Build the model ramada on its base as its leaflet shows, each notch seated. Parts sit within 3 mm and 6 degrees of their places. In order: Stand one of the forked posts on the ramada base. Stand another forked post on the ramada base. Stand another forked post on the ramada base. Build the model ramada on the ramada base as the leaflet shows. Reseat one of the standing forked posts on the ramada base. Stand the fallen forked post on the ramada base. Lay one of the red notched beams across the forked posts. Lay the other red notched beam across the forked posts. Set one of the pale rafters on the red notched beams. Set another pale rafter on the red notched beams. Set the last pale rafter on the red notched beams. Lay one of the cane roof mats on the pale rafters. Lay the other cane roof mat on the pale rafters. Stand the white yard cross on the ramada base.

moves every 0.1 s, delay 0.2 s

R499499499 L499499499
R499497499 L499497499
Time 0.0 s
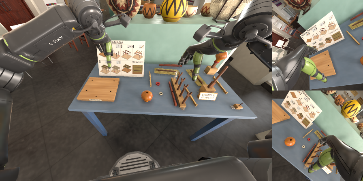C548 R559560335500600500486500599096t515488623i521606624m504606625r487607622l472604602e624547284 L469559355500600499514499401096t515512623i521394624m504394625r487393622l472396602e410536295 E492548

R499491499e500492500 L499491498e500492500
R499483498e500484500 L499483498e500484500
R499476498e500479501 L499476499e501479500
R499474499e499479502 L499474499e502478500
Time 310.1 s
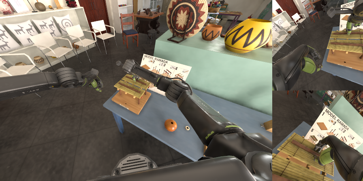C548 R505623393500600507554494584016t515530624i524560626m506561625r490543556l478540553e550577318 L445606349526597503516499401016t515468624i523437625m507438625r490460566l478461559e383542270 E492548

R501454499r500500504 L501499499500501500500
R501450499r500500502l500500502e497473506
R501457499i500499500e498475504
R502470499r500500502
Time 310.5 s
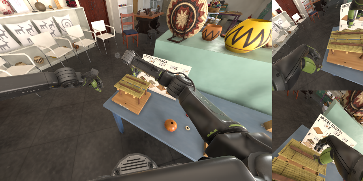C548 R505609393499600507554494584016t515531624i524563625m506562625r490541563l478540557e550570320 L445606349526597503515499401016t515468624i523437625m507438625r490460566l478461559e383542270 E492548

R501484500r500499502l501499501
hold
R501499499
hold
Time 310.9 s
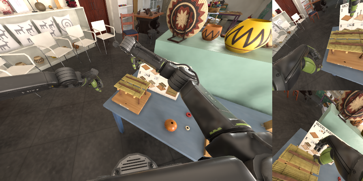C548 R504593393499600507554494584016t515531624i524562625m506562625r490541565l478540559e550562321 L445606349526597503515499401016t515468624i523437625m507438625r490460566l478461559e383542270 E492548

hold
Lt499505501i500494502m499503498
Lt499518503i498480504m498514486
Lt499533501i496467501m499520467
Lt500537498i493466497m500512459
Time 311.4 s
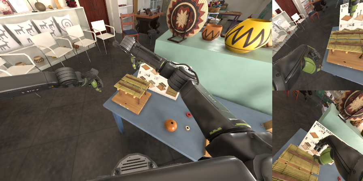C548 R504593393499600507554494584016t515531624i524562625m506562625r490540566l479539559e550562321 L445606349526597503515499401017t515469624i523436625m507438625r490460566l478461559e383542270 E492548

Lt501527496i494477495m501504466
Li496489497
Lm501500493
hold
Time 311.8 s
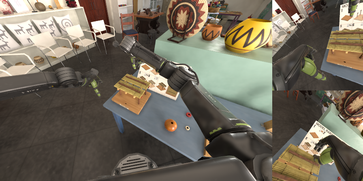C548 R504593393499600507554494584016t515531624i524562625m506562625r490540566l479539559e550562321 L445606349526597503515499401068t515509624i516397625m506456579r490460566l478461559e383542270 E492548

hold
B500500499
B499497493
B496491482
B494485469
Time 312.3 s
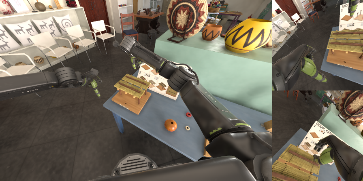C548 R504593393499600507554494584016t515531624i524562625m506562625r490540566l479539559e550562321 L445606349526597503515499401072t515512623i516395624m507456575r490460566l478461559e383542270 E492548

B492480457
B489476447
B487472439
B486469433
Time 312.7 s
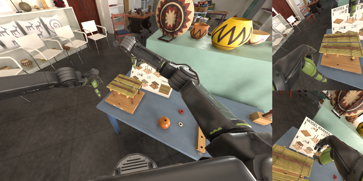C548 R506593393500600507554494584016t515531624i524562625m506562625r490540566l479539559e552562321 L446606349526596503515499401072t515512623i516395624m507456575r490460566l478461559e384541270 E492548

B485467428
B484466425
B484466424
B484466425
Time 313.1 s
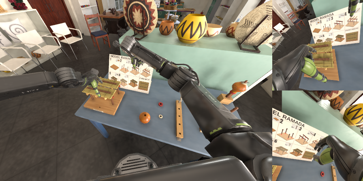C548 R505593393499600507554494584016t515531624i524562625m506562625r490540566l479539559e550562321 L446606348526596503515499401072t515512623i516395624m507456575r490460566l478461559e383541270 E492548

B485468429
B486470435
B488473442
B490477451
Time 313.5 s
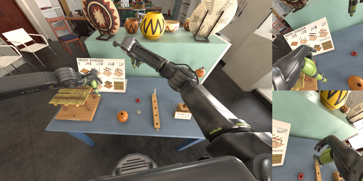C548 R504593393499600507554494584016t515531624i524562625m506562625r490540566l479539559e549562321 L445606348526597503515499401072t515512623i516395624m507456575r490460566l478461559e382541270 E492548

B492482461
B495488473
B497494485
hold
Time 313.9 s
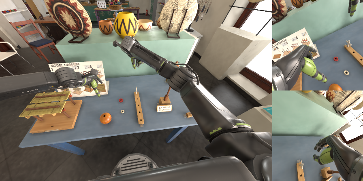C548 R504593393499600507554494584016t515531624i524562625m506562625r490540566l479539559e551562320 L445606349526597503515499401072t515512623i516395624m507456575r490460566l478461559e383542271 E492548

hold
hold
hold
hold
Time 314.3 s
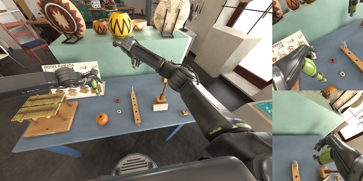C548 R504593393499600507554494584016t515531624i524562625m506562625r490540566l479539559e549562321 L445606349526597503515499401072t515512623i516395624m507456575r490460566l478461559e382542270 E492548

hold
hold
L510504506t500494501i499506501
L520509515t500484501i499516501
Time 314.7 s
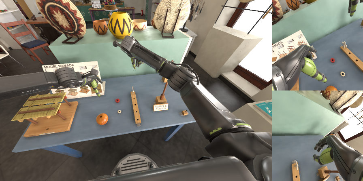C548 R505593393499600507554494584016t515531624i524562625m506562625r490540566l479539559e550562321 L445606349526597503515499401072t515512623i516395624m507456575r490460566l478461559e382542270 E492548

L531514523t500484501i500516501
L538517529t500488500i500513500
L541518530501499500500t500487500i500513500
L541518530t500486500i500513500
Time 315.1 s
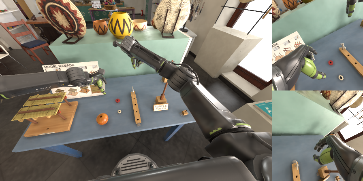C548 R504593393499600507554494584016t515531624i524562625m506562625r490540566l479539559e550562321 L451609354526596503515499401055t515501624i515406625m507456575r490460566l478461559e389543279 E492548

L541518530t500487500i500512500
L540518530501499500500t500490500i500511500
L539518530t500491500i500505500
L539518529t500497500i500505500
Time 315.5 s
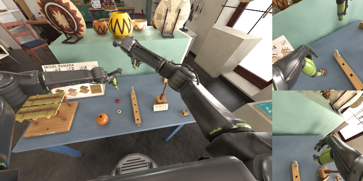C548 R504593393499600507554494584016t515531624i524562625m506562625r490540566l479539559e549562321 L470619369526597503515499401028t515483624i515424625m507456575r490460566l478461559e406549294 E492548

L533514524501499501500t500497500
L524510517
L514506510t501492498i501508498m500500498r500499498l501500499
L507503505t500497499i500503499m500500499r500499500l501500500
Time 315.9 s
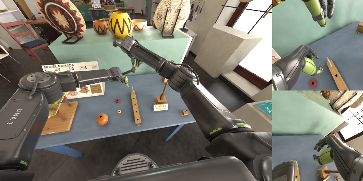C548 R504593393499600507554494584016t515531624i524562625m506562625r490540566l479539559e549562321 L486627381525597504516499401018t515476624i515431625m507456575r490460566l478461559e426557303 E492548

Lt499500500i500499500
L500499500t499503501m500500501r500500501l500500501
hold
hold
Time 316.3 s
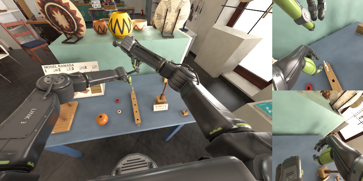C548 R504593393499600507554494584016t515531624i524562625m506562625r490540566l479539559e549562321 L491629385525597504516500401012t515472624i516435624m507456573r490459566l479461559e432559304 E492548

L500499498
hold
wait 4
L498498498
hold
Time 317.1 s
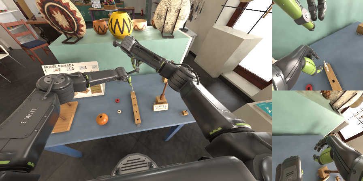C548 R504593393499600507554494584016t515531624i524562625m506562625r490540566l479539559e549562321 L491629385525597504517500401015t515474624i515433625m507456574r490459566l479461560e433560304 E492548

hold
hold
L504510498500500499500
L507521497
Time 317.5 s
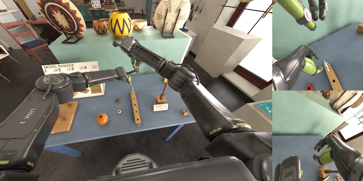C548 R504593393499600507554494584016t515531624i524562625m506562625r490540566l479539559e549562321 L490629385525597505517500401015t515474624i515433625m507456574r490459566l479461560e432559304 E492548

L507525497
L507522499
L504516499500500500500
L503508499
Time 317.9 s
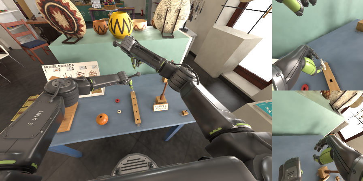C548 R504593393499600507554494584016t515531624i524562625m506562625r490540566l479539559e549562321 L493638385526597504517500401015t515474624i515433625m507456574r490459566l479461560e435564304 E492548

hold
L500499498
hold
hold
hold
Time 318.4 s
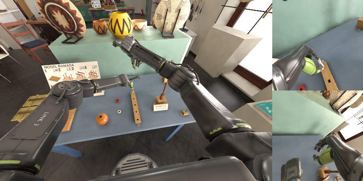C548 R504593393499600507554494584016t515531624i524562625m506562625r490540566l479539559e549562321 L494642385526596504516500401015t515474624i515433625m507456574r490459566l479461560e438567304 E492548

L500499499t500494500i499503500
L501499499
Li500503500
Lt500496500i500504500
Lt500496500
Lt500496500i500504500
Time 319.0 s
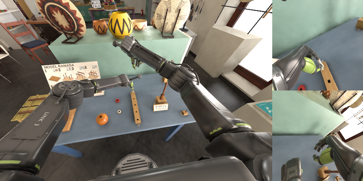C548 R504593393499600507554494584016t515531624i524562625m506562625r490540566l479539559e549562321 L494642385526597504516500401008t515469624i515435625m507456574r490459566l479461560e438568304 E492548

Lt500496500i500504500
Lt500496500i500504500
Lt500499500i500501500
Lt501495498i501505498m500500499r500500499l500500499
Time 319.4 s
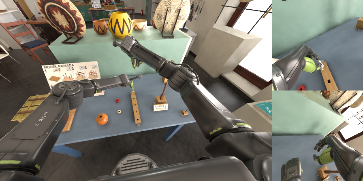C548 R504593393499600507554494584016t515531624i524562625m506562625r490540566l479539559e549562321 L494642385526597504516500401002t515465624i515439625m507456574r490459566l479461560e438568304 E492548

Lt501490496i502510496m500500497r500500497l500500497
Lt501486495i502513495l501500497
Lm500500497
Ll501501498
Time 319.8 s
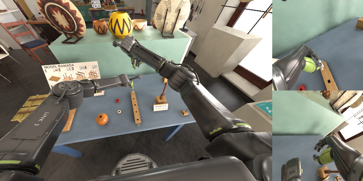C548 R504593393499600507554494584016t515531624i524562625m506562625r490540566l479539559e549562321 L494642385526597504516500401000t515463624i516441625m507456572r490459564l479461558e438568304 E492548

hold
Ll501501498
hold
hold
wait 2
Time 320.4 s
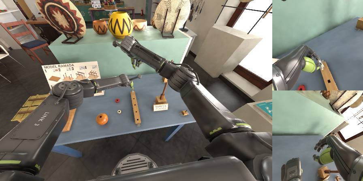C548 R504593393499600507554494584016t515531624i524562625m506562625r490540566l479539559e549562321 L494642385526597504516500401000t515463624i516441625m507456570r491460563l480462555e438568304 E492548

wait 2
L500494498
L500489498
L499484498
L498481497
L489478492500497500500e484483499
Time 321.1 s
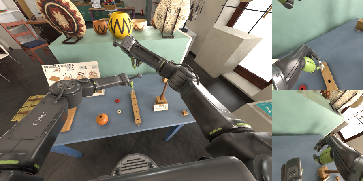C548 R504593393499600507554494584016t515531624i524562625m506562625r490540566l479539559e549562321 L494639385526597504516500401000t515463624i516441625m507456570r491460563l480462555e438566304 E492548

L479476485500494500500e475478498
L469476478500490499500
L461477473500487499500
R499499498 L457480471499486500500
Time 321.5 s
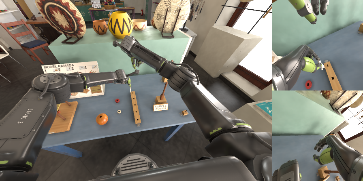C548 R504593393499600507554494584016t515531624i524562625m506562625r490540566l479539559e549562321 L488629381526596506523500403000t515463624i516441625m507456570r491460563l480462555e430559303 E492548

L457481470499486500500
L457483470499486500500
R501499499 L457484470499485500500
L457484470499485500500
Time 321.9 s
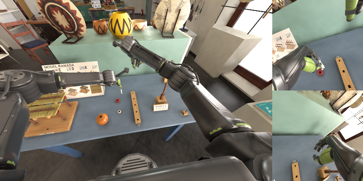C548 R504593393499600507554494584016t515531624i524562625m506562625r490540566l479539559e549562321 L470621369524596512543500410000t515463624i516441625m507456570r491460563l480462555e412550297 E492548

L457484470499486501500
L457484470499486501500
L457484471499485500500
L457484471499485500500
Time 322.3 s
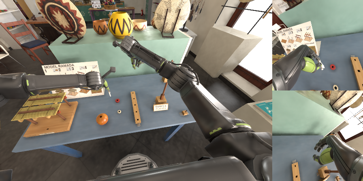C548 R504593393499600507554494584016t515531624i524562625m506562625r490540566l479539559e549562321 L450614356521596516562500421000t515463624i516441625m507456570r491460563l480462555e397546287 E492548

L457483470500485500500e474491468
L457483470500485500500
L457484470499485501500
L457484470499485501500
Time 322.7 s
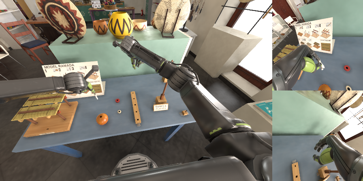C548 R504593393499600507554494584016t515531624i524562625m506562625r490540566l479539559e550562321 L431607344517596521578500437000t515463624i516441625m507456570r491460563l480462555e385542274 E492548

L457483470499485500500
L457483470499485500500
L457484471499486500500
L457484471499486500500
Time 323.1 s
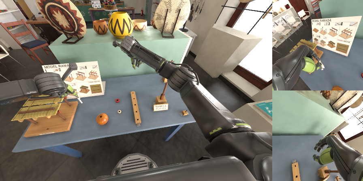C548 R504593393499600507554494584016t515531624i524562625m506562625r490540566l479539559e550562321 L412600331512596524590500456000t515463624i516441625m507456570r491460563l480462555e376542257 E492548

L458483471500485501500
L459483470500485501500
L458484470499485500500
L458484471499485500500
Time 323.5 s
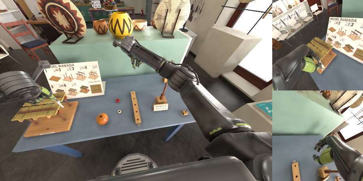C548 R504593393499600507554494584016t515531624i524562625m506562625r490540566l479539559e550562321 L393593319506596526597500477000t515463624i516441625m507456570r491460563l480462555e370545240 E492548

L458485471500486501500
L457489470500486501500
L457497470499485500500
L461511472500486500500
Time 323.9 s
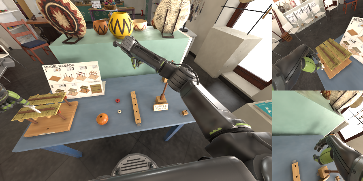C548 R504593393499600507554494584016t515531624i524562625m506562625r490540566l479539559e550562321 L373587306501596526600500499000t515463624i516441625m507456570r491460563l480462555e369550225 E492548

L466524476500489501500e505514477
L477537483500494501500e504512483
L488546491500498501500e503508489
L495551497e501502498
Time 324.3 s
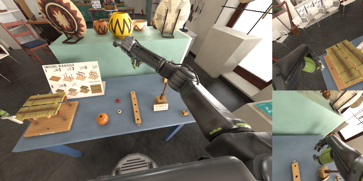C548 R505593393499600507554494584016t515531624i524562625m506562625r490540566l479539559e550562322 L356594295496597526599499517000t515463624i516441625m507456570r491460563l480462555e370556213 E492548

L499552501
L501552505
L500550508
L500540510
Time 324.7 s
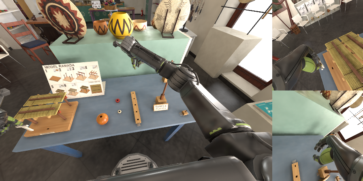C548 R505593394499600507554494584016t515531624i524562625m506562625r490540566l479539559e550562322 L354615294495597525598500518000t515463624i516441625m507456570r491460563l480462555e371558211 E492548

L500528511
L500516508
L501507505
L501501502
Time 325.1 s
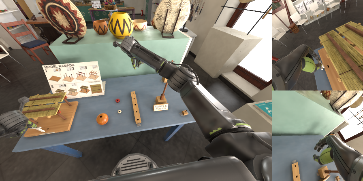C548 R505593393499600507554494584016t515531624i524562625m506562625r490540566l479539559e550563321 L353634299495597525598500518000t515463624i516441625m507456570r491460563l480462555e369555222 E492548

hold
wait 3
L502498499
L503498500
hold
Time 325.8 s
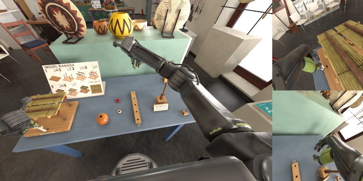C548 R505593393499600507554494584016t515531624i524562625m506562625r490540566l479539559e550563321 L353636300495597525598500518000t515463624i516441625m507456570r491460563l480462555e369554225 E492548

hold
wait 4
L500499502501499500500
L499499505501498500500
L499499507501498500500e501501510
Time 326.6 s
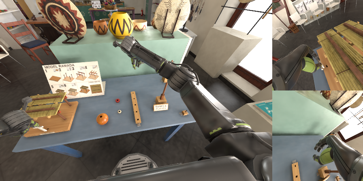C548 R505593393499600507554494584016t515531624i524562625m506562625r490540566l479539559e550563321 L354636300495597525598500518000t515463624i516441625m507456570r491460563l480462555e369554225 E492548

L499500508501498500500e501501510
L500501504500498500500e501501508
L501501500
hold
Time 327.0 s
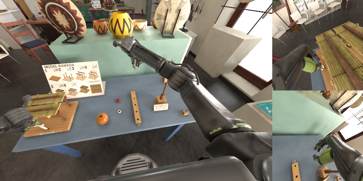C548 R505592393499600507554494584016t515531624i524562625m506562625r490540566l479539559e550562321 L353636303495596527598499521000t515463624i516441625m507456570r491460563l480462555e369554229 E492548

hold
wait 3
L501500500
L501501500
L501502499
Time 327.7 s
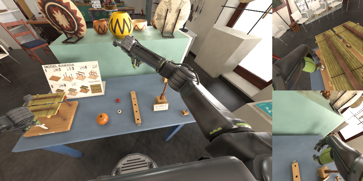C548 R505592393499600507554494584016t515531624i524562625m506562625r490540566l479539559e550562321 L353636303495596526598499522000t515463624i516441625m507456570r491460563l480462555e369554230 E492548

L501502499
L501502499
L501501499
hold
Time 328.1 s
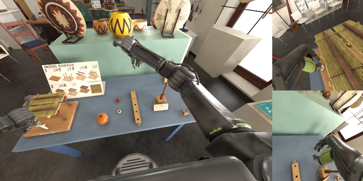C548 R505592393499600507554494584016t515531624i524562625m506562625r490540566l479539559e550562321 L353638304495596526598500522000t515463624i516441625m507456570r491460563l480462555e369554231 E492548

hold
hold
L501501500
L501503500
L501504499
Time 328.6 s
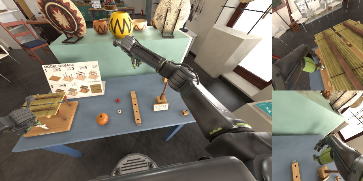C548 R505592393499600507554494584016t515531624i524562625m506562625r490540566l479539559e550562321 L353639304495596526598499522000t515463624i516441625m507456570r491460563l480462555e369554231 E492548

L501504499
L501503499
L502502499
hold
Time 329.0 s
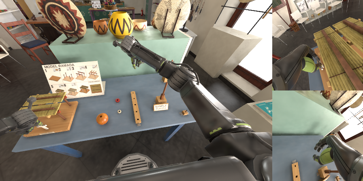C548 R505592393499600507554494584016t515531624i524562625m506562625r490540566l479539559e550562321 L353641304495596526598500522000t515463624i516441625m507456570r491460563l480462555e369554232 E492548

hold
hold
Lt501494498i501506498l499500500
L501499499t500501500i500501500l500500499
L501498499t500502500i500498500l501500500
